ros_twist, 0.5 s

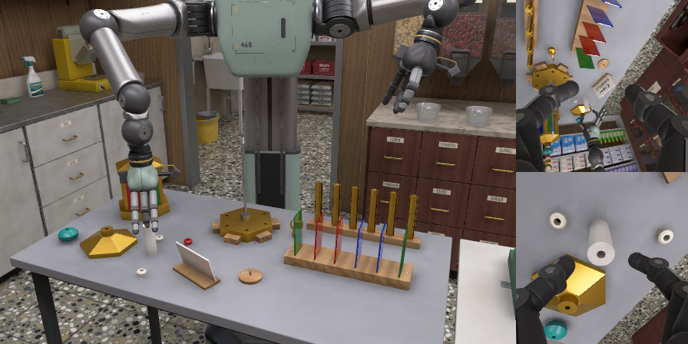R 561 -276 950, 4 2 -100, 96 29 4, 51, tips 0 -36 145, 23 101 131, 0 33 146, -23 101 131. L 525 358 1243, 26 -35 -90, 96 -1 28, 44, tips 0 32 145, 23 -103 129, 0 -30 146, -23 -102 130. Base. Camera 1613 140 1489, -93 -10 -36, -10 99 -2

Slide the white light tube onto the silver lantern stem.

right_twist: {linear: {x: -0.001, y: 0.000, z: -0.059}, angular: {x: 0.00, y: 0.00, z: 0.00}}
right_gripper: {position: 0.037}
right_thumb: {thumb_x: 0.000, thumb_y: 0.017, thumb_z: 0.000}
right_index: {index_x: 0.000, index_y: 0.000, index_z: 0.000}
right_middle: {middle_x: 0.000, middle_y: -0.015, middle_z: 0.000}
right_ring: {ring_x: 0.000, ring_y: 0.000, ring_z: 0.000}
left_twist: {linear: {x: 0.001, y: -0.001, z: 0.000}, angular: {x: 0.00, y: 0.00, z: 0.00}}
left_gripper: {position: 0.044}
left_thumb: {thumb_x: 0.000, thumb_y: 0.000, thumb_z: 0.000}
left_index: {index_x: 0.000, index_y: 0.000, index_z: 0.000}
left_middle: {middle_x: 0.000, middle_y: 0.000, middle_z: 0.000}
left_ring: {ring_x: 0.000, ring_y: 0.000, ring_z: 0.000}
cmd_vel: {linear: {x: 0.000, y: 0.000}, angular: {z: 0.000}}
